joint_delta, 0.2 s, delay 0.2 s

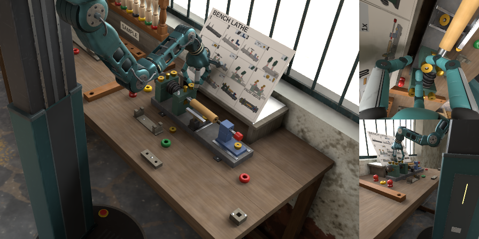R joints -81 25 86 -12 -73 -163, 182 491 142, 0 0 -100, -45 -89 0, 35, tips 0 -26 152, 22 13 153, -21 12 152. Torso joints 789. Base. Camera 812 -753 1093, -37 68 -64, 84 53 7

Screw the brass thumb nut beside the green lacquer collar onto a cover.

R505463559538487442501t500500500i500500500m498501501 B500500500
